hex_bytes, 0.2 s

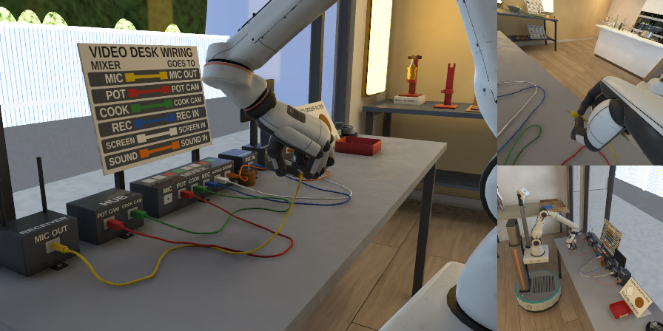R 113 254 886, 5 93 37, 99 -1 -12, 0, tips 26 52 155, 26 77 157, 9 64 89, -15 61 79, -31 60 71. Base. Camera 372, 0 25 97, 100 0 0

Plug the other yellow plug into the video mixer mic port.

8256B8813888811684FEE8038297E08057E67F28008008008037FF814800800800800800800
